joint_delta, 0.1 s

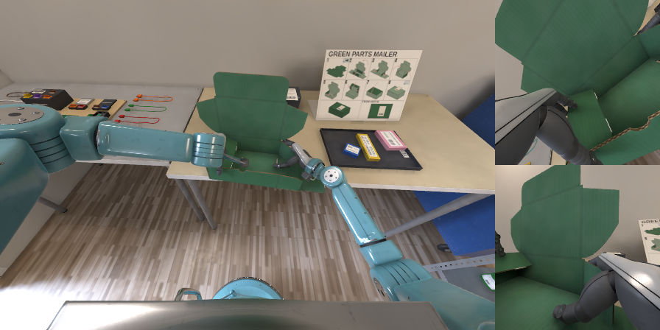R joints 22 18 -16 86 70 -29 -7, 590 -118 825, 30 74 -61, 91 -3 41, 67, tips 25 9 125, 19 91 125, 4 89 125. L joints 93 27 -105 110 32 -84 96, 534 98 882, 15 11 -98, -99 -5 -16, 96, tips 15 12 123, 21 -105 124, -11 -108 124. Torso joints 270. Base. Head 0 52. Camera 154 1 1319, 62 0 -78, 0 -100 0

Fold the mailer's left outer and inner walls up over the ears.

R502497493491507506477499t490498500i502496501m500500500 L491501503474543559458493t501500500i500499500m527525504 T499 B500500500
